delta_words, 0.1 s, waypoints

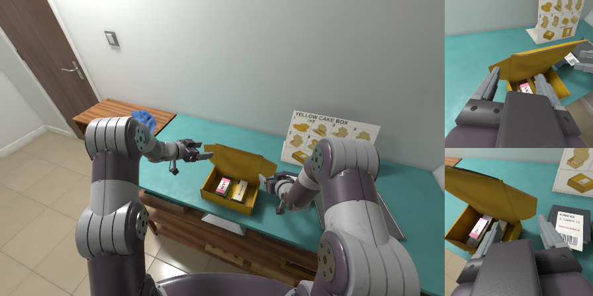R 207 641 493, -11 55 83, 99 0 13, 75. L -78 564 581, 67 50 56, 64 1 -77, 75. Base. Camera 1629, 0 69 72, 100 0 0

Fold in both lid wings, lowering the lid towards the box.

R left 1 tipaway 0 L left 26 down 70 away 35 tipnear 3 cw 2 tipleft 2 B500500500
